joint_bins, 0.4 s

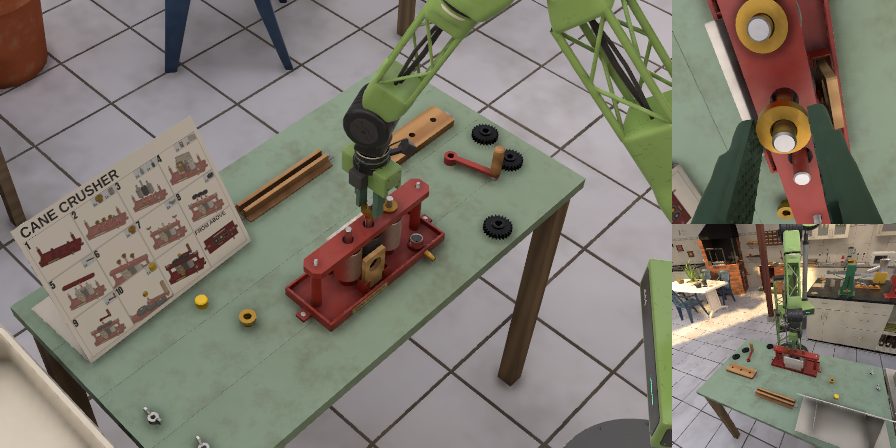R joints 13 35 120 0 25 112, 713 -157 175, 0 0 -100, -81 58 0, 32. Torso joints 716. Base. Camera 585 1069 1499, 10 -66 -74, -99 -16 1

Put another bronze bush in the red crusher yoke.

128 131 129 128 124 128 54 128 128 128 128
